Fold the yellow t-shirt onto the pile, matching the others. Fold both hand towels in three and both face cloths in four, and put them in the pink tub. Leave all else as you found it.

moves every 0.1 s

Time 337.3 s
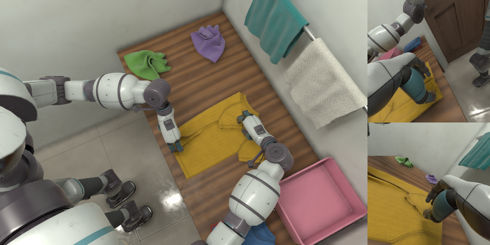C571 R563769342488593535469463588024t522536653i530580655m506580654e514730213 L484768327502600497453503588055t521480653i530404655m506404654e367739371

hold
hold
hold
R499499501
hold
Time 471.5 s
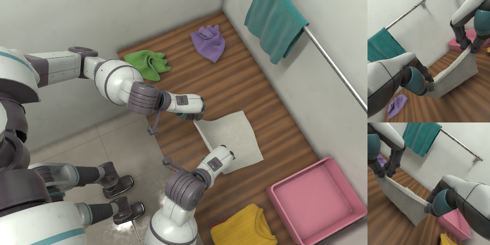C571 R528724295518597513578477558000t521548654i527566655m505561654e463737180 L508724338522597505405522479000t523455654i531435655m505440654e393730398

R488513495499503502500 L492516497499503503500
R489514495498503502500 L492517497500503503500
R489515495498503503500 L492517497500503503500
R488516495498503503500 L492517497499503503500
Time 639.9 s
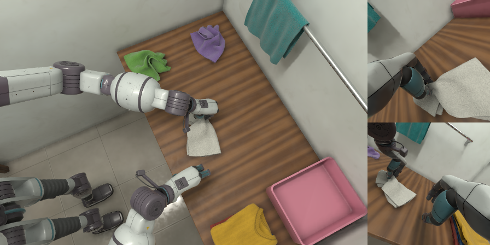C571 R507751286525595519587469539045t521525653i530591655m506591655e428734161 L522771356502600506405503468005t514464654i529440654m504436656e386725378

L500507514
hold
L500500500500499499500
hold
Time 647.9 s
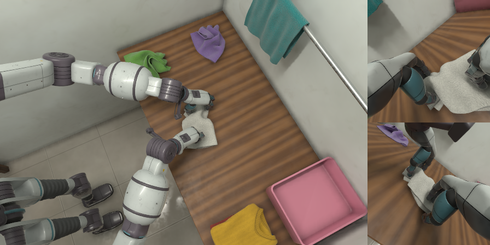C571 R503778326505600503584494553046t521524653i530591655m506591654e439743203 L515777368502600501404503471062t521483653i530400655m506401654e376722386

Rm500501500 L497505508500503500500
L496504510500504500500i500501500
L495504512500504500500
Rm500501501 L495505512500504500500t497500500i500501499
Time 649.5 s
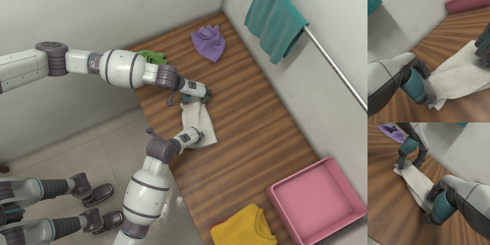C571 R503778326505600503584494553047t521524653i530592654m506591654e439743203 L511777378502600500401502486062t521483653i530401655m506401655e371717394

Ri499500500 L499504502t499499500i499503500m499501500
L499498502t501495500i500505500m500505500
L499490502i500505500
Ri500500501 L499485502i500506500m500505500
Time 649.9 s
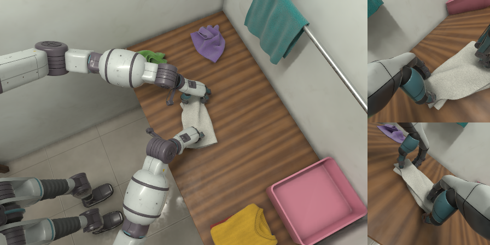C571 R503778326505600503584494553046t521524653i530591654m506591654e439743203 L511775378502600500401502486055t521480653i530405655m506405655e371716395

Ri500500501m501501501 L500484501t500496500m500504500
L499488499500502500500t500501500i500501500m500501500
L498492498500503499500t501489499i500508499m500504499
L494496495500505499500t500499500i500501500m500501500
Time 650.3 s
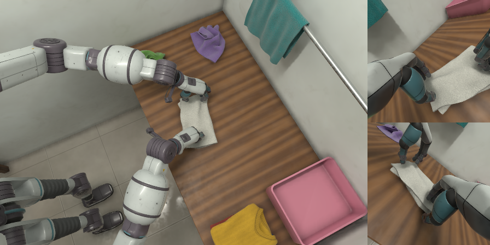C571 R503778326505600503584494553046t521524653i530591655m506591655e439743203 L510770378503600500401503488048t521477653i530409655m506408654e370714396

L490497492500505499500t500498500i500502500m500501500e491495508
Rm500502500 L486498489500505499500i500497500e488496508
L484498487500505499500t500501500
Rm499502500 L483500485499505499500
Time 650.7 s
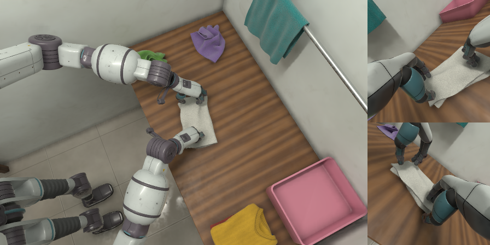C571 R503778326505600503584494553046t521524653i530591655m506591654e439743203 L505768373505600501400505495045t522475653i530410655m506409654e365713399

Ri501500499 L484500487499505500500
L490500492
L497500496500501500500
Rm500501501
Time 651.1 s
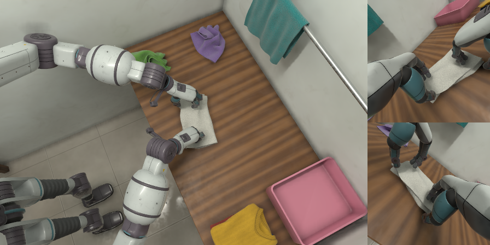C571 R503778326505600503584494553047t521524653i530591654m506592654e439743203 L501768370506600500400506500046t522475653i530409654m506409654e361713400

hold
hold
Ri499501501
Le499504496
Le497513489
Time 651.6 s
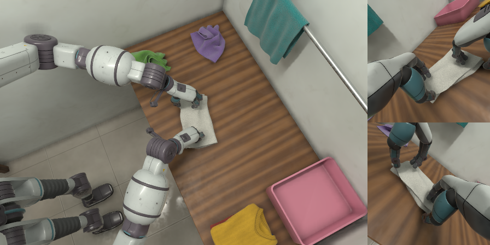C571 R503778326505600503584494553047t521524653i530591655m506591655e439743203 L501768370505600500400505500046t522475653i530409654m506409654e361714400

Le496520482
Le497523479
Rm500501500 Le498518482
hold
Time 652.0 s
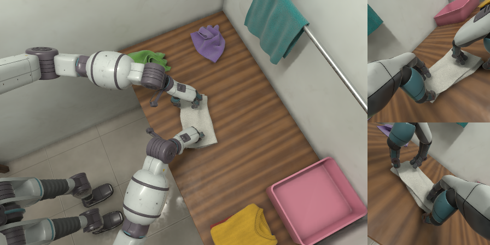C571 R503778326505600503584494553047t521524653i530591655m506592655e439743203 L501768370505600500400505500046t522475653i530409654m506409654e360722392

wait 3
Ri501500500
hold
L497503497
L493507494
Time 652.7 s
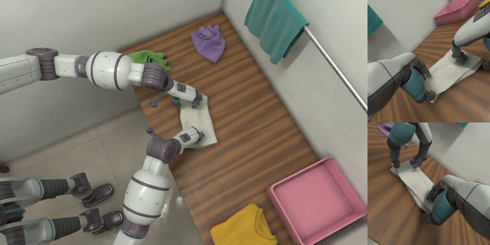C571 R503778326505600503584494553046t521524653i530591655m506591654e439743203 L500769369505600500400505500046t522475653i530409654m506409654e360722392

L492511492500501500500
Ri500500499 L493511492
L495513493500501500500
Rm500500501 L497514495
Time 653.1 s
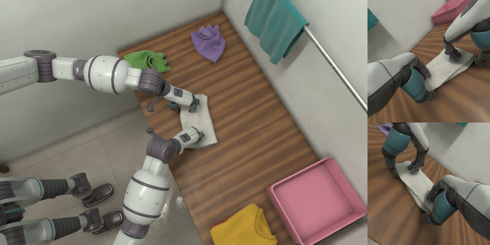C571 R503778326505600503584494553047t521524653i530591654m506592654e439743203 L498773366505600500400505501046t522475653i530409654m506409654e357724390

L499514496
R499502498i499500500 L499513496
R495502494499499501500i499500501 L495509492500499500500
R490503488499497501500 L488505487500498500500
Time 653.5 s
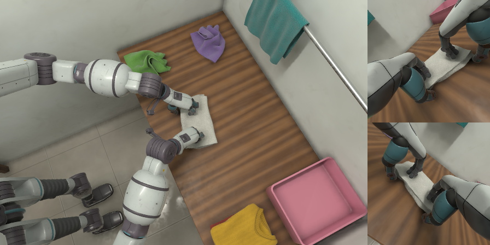C571 R502778326505600503584494553047t521524653i530592654m506592655e439743202 L497778365506600500400506501046t522475653i530409654m506409654e356726388

R487503483500496501500 L483503483500497500500
R487502481500497501500m500499500 L481503482500496501500
R487502481500497501500i500498500 L481503481500496501500
R487503481499496501500 L481503480500496501500
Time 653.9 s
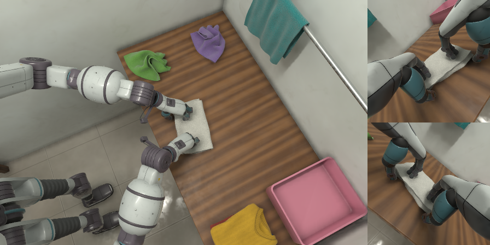C571 R497778320505600503582494557048t521524653i529592655m506592655e436742193 L490778358506600500400506496047t522475653i530408654m506408654e349730385

R486502480499496501500i501498500m500498499 L480502479500496501500
R485502479499496501500 L479502478499496502500
R485502478500495501500e498493472 L478503477499496501500
R485502478500495501500i500498499e498492471 L479502477500496501500
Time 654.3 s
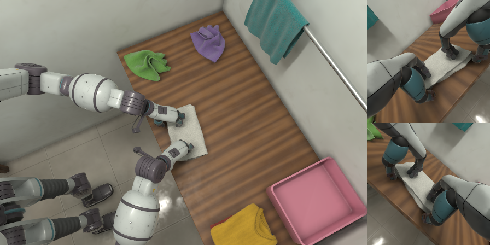C571 R491778311505600504577494563046t521524653i530591655m506591654e435741183 L481778348507600500401506489047t522475653i530408654m506408654e342733380

R485502479499496501500e497492473 L479502477500495501500
R485502479499496501500 L479502477500495502500
R485502479499496501500 L479502478500496501500i501501500
R485502480500496501500 L480502479500496501500
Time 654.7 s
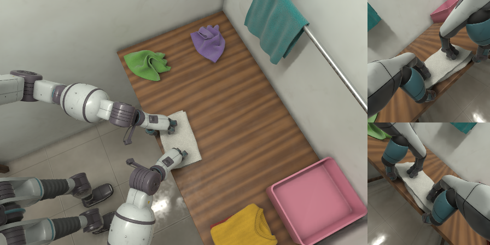C571 R485778302505600504573494568046t521524653i530591654m506591654e433737172 L473778339506600501402506483047t522475653i530408654m506408654e336737374

R486502482500496501500 L481502480500496501500
R487502482499496501500m500500501 L482502481500496501500m500501500
R488502483499496501500 L483502482500497501500
R489502484499496501500i500500501 L484502483500497501500
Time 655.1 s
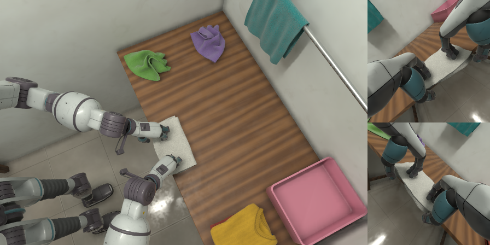C571 R479778295505600504569494572046t521524653i530591654m506592655e431734163 L465778331506600501403507477046t522475653i530409654m506408654e330740368

R493502489 L490502488m500502500
Rm500499500 L496502495
R499502499i499499500
L500502500
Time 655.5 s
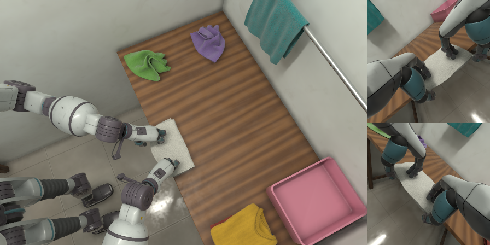C571 R478778293505600504568494573047t521524653i530591655m506592655e430732159 L463778328506600501403506476046t522475653i530409654m506409654e328741366

R499502499500500501500 Li499501501
R499502499m500499500 Lm500500501
hold
hold
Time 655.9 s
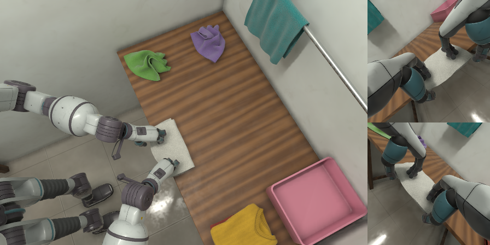C571 R477778293504600504568494573046t521524653i529591655m506591655e430732159 L463778328506600501403506476046t522475653i530409655m506409655e328741366

R499502499500500500500t500498500i501502499m500501500 L499502500t500502500i500499500m500499500
R498503498501500500500t500495500i501506499m500505500 L497503499500499499500t500505500i500494499m501494499
R497503497502500499500t500493500i501509499m500508500 L496503499501499497500t500507500i500491499m501491499
R497503496503500497500t500495500i500509500m500508500 L495503499501500496500i500491499m501491500
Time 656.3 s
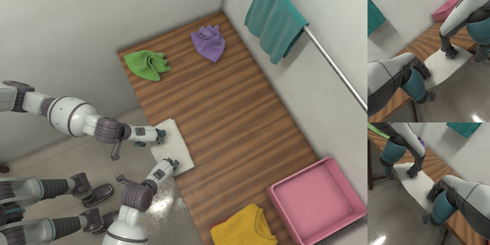C571 R477778292506600506568492573054t521520653i530595654m506595654e429732158 L462778328508600502404509475054t521479653i530405655m506405654e326742365

R497504496505500496500i500507500m500507500 L496504499501500494500i500493499m500493500
R497506497506500494500 L497505500502500492500i500495500m500496501e482498498
R498506497508500493500 L497506499503500489500e478498495
R498506498510500491500i500501501 L498506500503500487500i500499501m499499501
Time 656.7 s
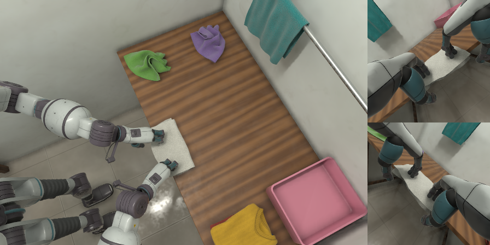C571 R476780291514598515566480572063t521518653i530601654m506601654e421732153 L461780328520598505405521476064t521482653i530398654m506399655e319741364

R499507498511500490500i500500501m500501501 L498507500503500485500m499500500
R498508499512500489500i500499501m500500501 L498508500504500484500i500502500m499501500
R499508499513500488500i500498500m501499501 L498508499505500484500
R499508499513501488500m501498501e448511502 L499508499504499483500i501503500m500502500
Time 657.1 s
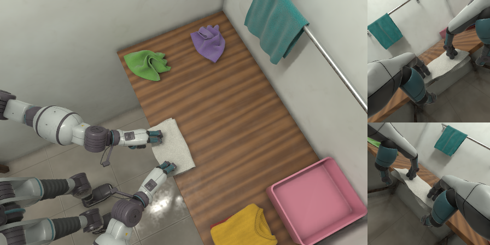C571 R476782292528591531561458567063t521518653i530601655m506601655e405734149 L461782328540591510412542478063t521483653i530399654m505399655e307742356

R499508499512501489500i500498500e446513509 L500507499504499484500m500502500
R499508500511500490500i500498500e444514516 L500507500504500485500m500502500
R500506501509500491500m500499500 L501505501504500487500i500502500
R500505500507500493500 L500506500503500490500m500501500
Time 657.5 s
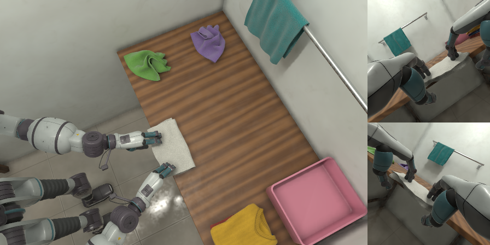C571 R477784292541580544554440559061t521518653i530599655m506599655e385739154 L462784328559580515423560480061t521482653i530402655m505401655e297744338

R500504499504500496500i500499500m499499500
Rm499499499
R500502500i501498500m499498499 L501501501500500499500m501501500
Li499500500
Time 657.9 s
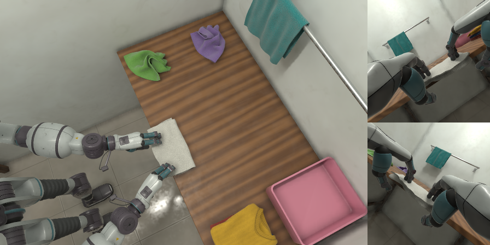C571 R477784292543577547552436557061t521518653i530598655m506599654e378741158 L462784328562577515426564481060t521482653i530402655m506402655e295745330

hold
Ri500499500
hold
hold
R501499501t500503500i499496500m500496500 L501499500t500497500i500503500m500504500
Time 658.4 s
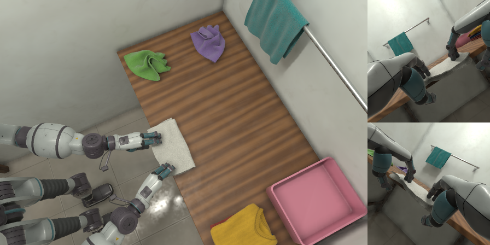C571 R477784292544577547552436556060t521518653i530598655m505599654e378741158 L462785328563576516426564481060t521482653i529402655m506402655e295745330

R501498502t500505500i500495500m500495500 L501498500t500495500i500505500m500505500
R502498502i500495500 L502498500m500505500
R502498502t500504500i500494500m500495500 L502498500t500496500i500505500m500505500
R501498502t500504500i500494500m500495500 L502498501t500496500i500505500m500505500
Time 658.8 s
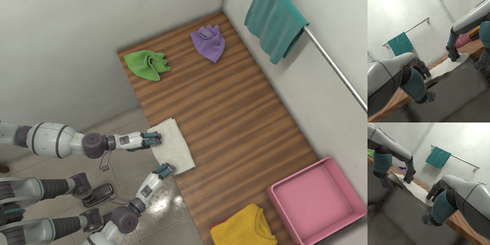C571 R477784293543577547552436556052t521522653i530594655m505595654e379741158 L462784328563576516426564481052t522478653i529406655m506406655e296745331

R501498502i500494500m500495500 L502498501i500505500m500505500
R502498501t500504500i500494500m500495500 L502498500t500497500i500505500m500506500
R502497501t500504500i500494500m500495500 L502497500t500496500i500506500m500506500
R502497502t500504500i500493500m500495500 L502497501i501506500m500506500
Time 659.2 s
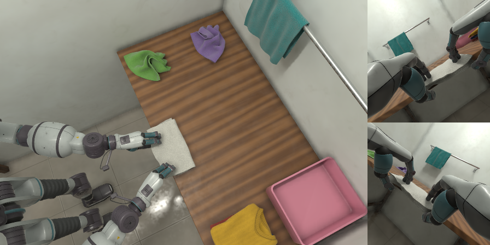C571 R478782293543577547552436556042t521526653i530587655m505589655e380741158 L463783328563576516426564481042t522475653i529412655m506412655e297745332

R501498502t500504500i500493500m500495500 L502497501t500496500i501506500m500506500
R501498502t500504500i500493500m500495500 L502498501t500496500i500506500m500506500
R501497502t500504500i500492499m500495500 L502498500t499496500i500506500m500506499
R502497502t500505500i500492499m500495500 L502498500t499496500i500506500m500506499
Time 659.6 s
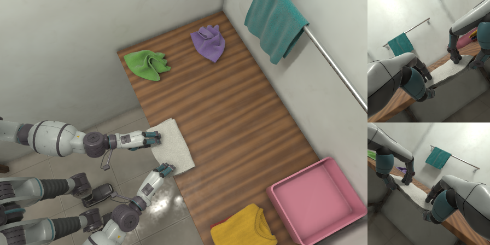C571 R479781294543577547552436557029t522531653i530579655m505583655e382741158 L464781329563576516426564481029t522469653i530420655m506420655e298745333

R502498501t500505500i500493499m500495500 L502498500t500496500i500506500m500506500
R501498501t500505500i500494500m500495500 L502497500t500495500i500506500m500505500
R501497502t500505500i500495500m500495500 L502497500t500495500i500507500m500505500
R502497502t500505500i500495500m500494500 L502497500t500495500i500507499m500506499
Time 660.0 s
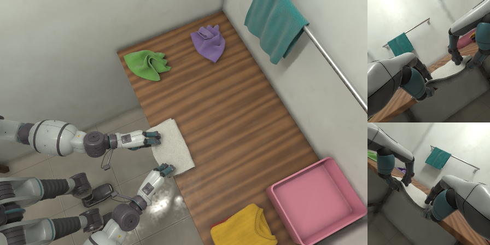C571 R479780295543577547552436557017t522537653i530571655m505577655e383741158 L465780329562577516426564481019t521465653i530426655m506425655e298745335

R502497502t500505500i500494500m500494500 L502497500t500495500i500508499m500506499
R501497502t500505500i500494500m500494500 L502497501t500494500i500507500m500506500
R501498502t500506500i500494500m500494500 L502498501t500493500i500506500m500505500
R501499501t500507500i500493499m500494500 L501499500t500497499i500508498m500506499
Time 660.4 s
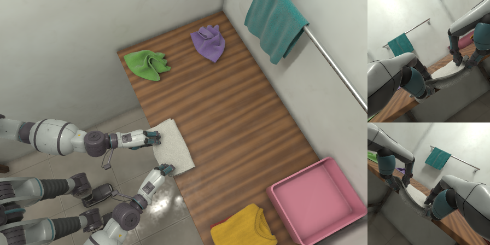C571 R480779296543577547552436556007t522541654i530567656m505570655e385741158 L466779329563576515426564481011t522463654i530432656m506430656e299745336

Rt500508499m500493499 Lm500507499
Rt500504499i500495499m500493499 Li500504499m500507499
Rt500507498i499495498m500498499 Lm500507499
Rt502519494i499487495m501495497 Lt500483496i499509497m500505497
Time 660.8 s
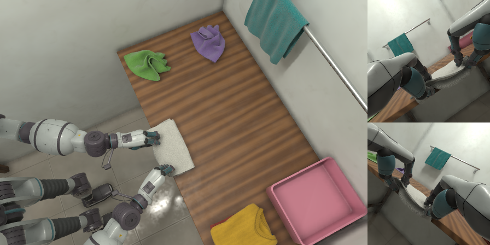C571 R480779296543577547552436557004t521540655i531565656m505565656e385741157 L466779329563576515426564481011t522466654i531435655m506434656e299745336

Rt503531489i498481492m501492495 Lt502471492i498517493m501508495
Rt505539484i498477489m501489494 Lt503462487i498523490m501511493
Rt506538485 Li499522490
Lt503464487i499523490m501512494
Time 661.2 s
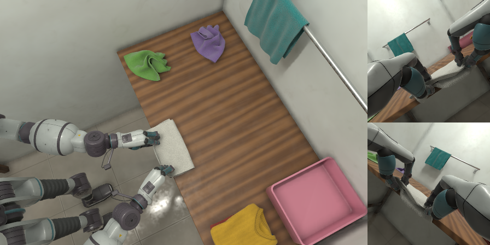C571 R480779296543577547552436557000t519544654i530563655m505564654e385741158 L466779329563576515426564481006t522461654i530436655m506435655e299745336

Lt503464486m501513493
Li499524489
Rt505532487i498479491m501493496 Lt502464486m500514493
R500502500t503512495i499500499m501509500
R500503499t502482501i500526502m500530502 Lt503463486
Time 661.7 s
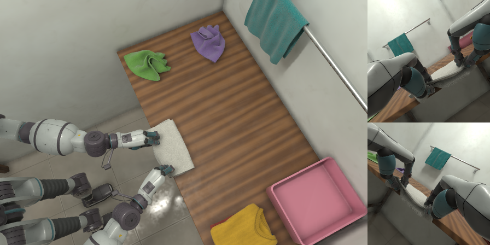C571 R480779296543577547552436557000t519544654i529564655m505564654e385741158 L466779329563576515426564481005t522461654i529436655m506435655e299745336

R499503498t502467500i501534500m500535501 Li499524489
R498503498t502462500i500534498m500527500
R498503498t500480499i500521497m500515499
R498503498i500508499
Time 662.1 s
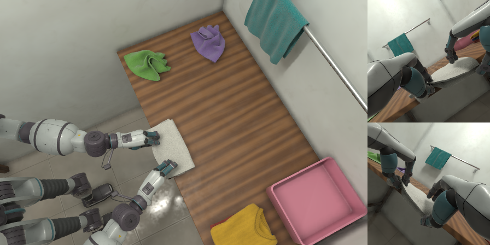C571 R479780295543577547552436557069t522511653i530601655m505601654e383741158 L466779329563576515426564481005t523461654i530436655m506435655e299745336

R498503497t500501500m500503500
R498503497
R498503497t500501500
R497503498501500499500
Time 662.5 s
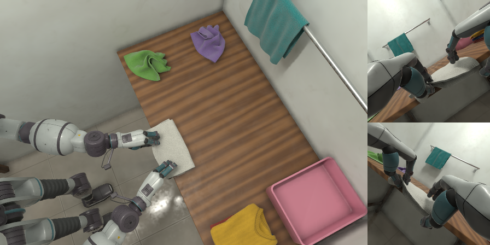C571 R478781293543577547552436557071t522512653i530603655m505603654e381741157 L466779329563576515426564481005t523461654i530436655m506435655e299745336

R497503498502500498500
R498504498503500497500
R499505498505500495500
R498507498507500494500
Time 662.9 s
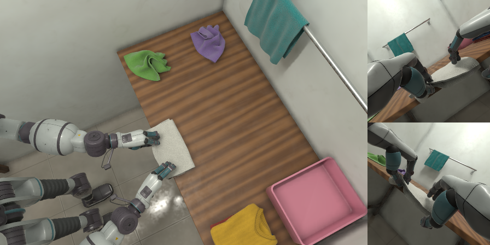C571 R478783293547572551549431554071t521512653i530603655m505604654e372742162 L466779329563576515426564481005t523461654i530436655m506435655e299745336

R498508499508501493500
R499509499509501492500
R499509500510500491500e459508552
R500509500510500491500e470507551
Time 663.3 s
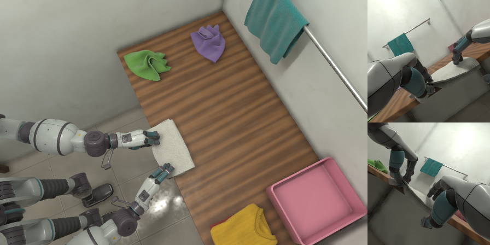C571 R477785292554559559540419544071t521512653i530603655m505604654e354746180 L466779329563576515426564481005t523461654i530436655m506435655e299745336

R501508501509501491500e481505544
R502505502508501492500e491504534 Le501499502
R502504502506500495500e497503522
R501503501504500497500e500503513
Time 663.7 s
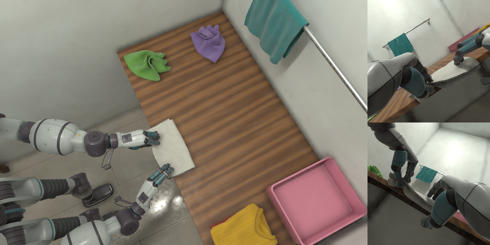C571 R478788293560546565531411534071t521512653i530603655m505604654e348748195 L466779329563576516426564481005t523461654i530436655m506435655e300745337

hold
hold
hold
hold
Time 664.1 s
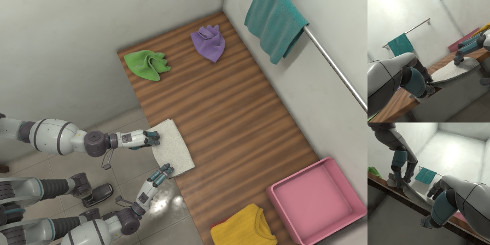C571 R478788293561544566530410532071t521512653i530603655m505604654e348748196 L466779329563576515426564481005t523461654i530436655m506435655e300745337

hold
R503500502
R506500503
R508500504
R508500503
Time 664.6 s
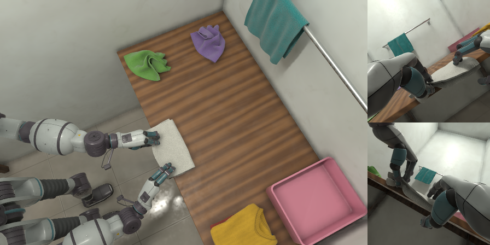C571 R479788294561544566530410532071t521512653i530603655m505604654e350749197 L466779329563576515426564481005t523461654i530436655m506435655e300745337

R507500503
R506500503
R504501502
hold
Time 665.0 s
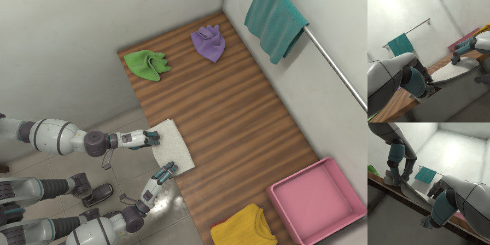C571 R482788295561544566530410532071t521512653i530603655m505604654e353750198 L466779329563576515426564481005t523461654i530436655m506435655e300745337

hold
hold
R500498500499500501500t500503500i500498500m500498500
R499497500t500505500i500495500m500495500
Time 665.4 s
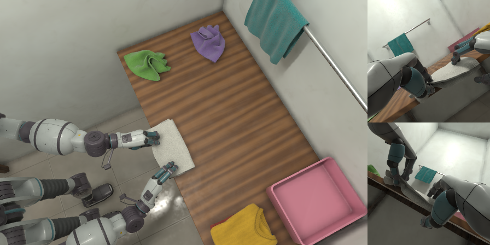C571 R482788295561544566530410533070t521513653i530603655m505603654e353750197 L466779329563576515426564481005t523461654i530436655m506435655e299745337

R499497499498500501500t500505500
R499497500498500502500t500505500i500495500m500495500
R500497500t500504500i500495500m500495500
R499497500499500501500t500504500i500495500m500495500
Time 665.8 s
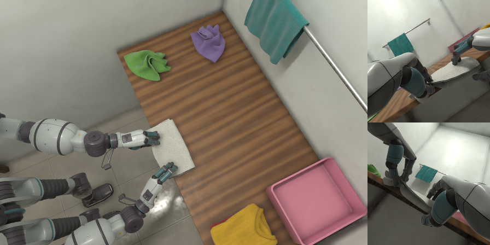C571 R482786295560547565532412535056t522519653i530596655m506596654e353749195 L466779329563576515426564481005t523461654i530436655m506435655e299745337

R499498500498500501500t500504500i500495500m500495500
R499497500498500502500i500494500m500495500
R500497500t500504500i500494500m500495500
R500497500499500501500i500494500m500495500
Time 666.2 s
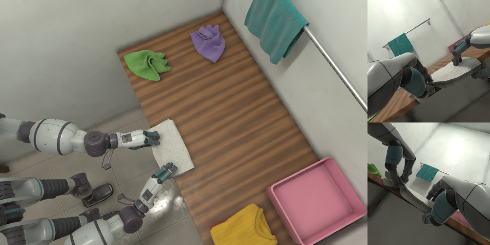C571 R482785295559550564534413537048t522523653i530590655m506591655e353749192 L466779329563576515426564481005t523461654i530436655m506435655e299745337

R499497500498500501500t500504500i500494500m500495500
R499497500498500502500t499504500i500494500m500495500
R499497500498500502500t499504500i500493500m500494500
R499497500t500504500i500493500m500494500
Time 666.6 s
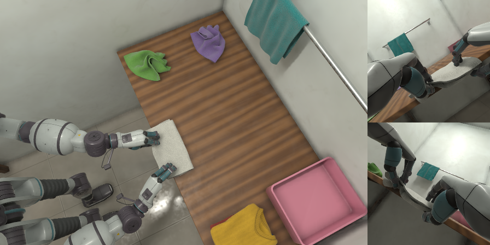C571 R481784295558553562536415539038t521527653i530584655m506586655e354748188 L466779329563576515426564481005t523461654i530436655m506435655e299745337

R499497500499500501500t500504500i500492499m500494499
R499498500498500502500t500504500i500492499m500494499
R500498500t500505500i500492499m500494500
R499497499498500501500t500505500
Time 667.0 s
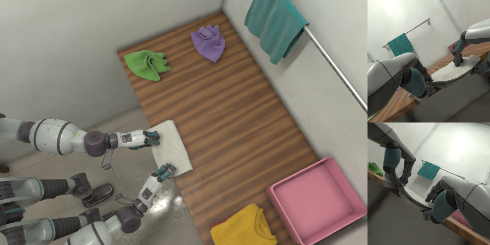C571 R481783295557555561538417541027t521532653i530578655m505580655e355748186 L466779329563576515426564481005t523461654i530436655m506435655e299745337

R499497499498500502500t500505500i500493500m500495500
R499498500t500505500i500493500m500494500
R499498500499500501500t500505500i500493499m500494499
R499497500498500501500t500505500i500490499m500493499
